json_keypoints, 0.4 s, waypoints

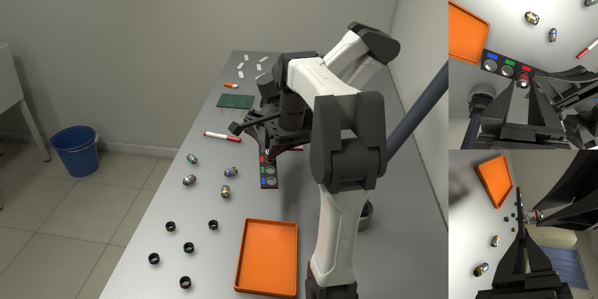R 223 -69 138, 26 94 -22, -4 23 97, 7. L 215 -30 166, 4 -23 -97, 35 -91 23, 31. Camera 153 681 687, 19 -79 -59, -98 -22 -3
{"right": {"points": [192.0, -181.4, 164.0, 223.9, -71.7, 124.8, 222.7, -65.3, 151.4]}, "left": {"points": [209.7, -1.4, 282.8, 223.4, -52.7, 172.2, 205.9, -6.6, 160.3]}}

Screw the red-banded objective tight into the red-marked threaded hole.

{"right": {"points": [191.8, -181.2, 163.6, 223.6, -70.7, 128.1, 222.7, -66.0, 147.5]}, "left": {"points": [207.8, 0.5, 280.3, 236.0, -37.3, 167.1, 189.2, -18.5, 160.6]}}
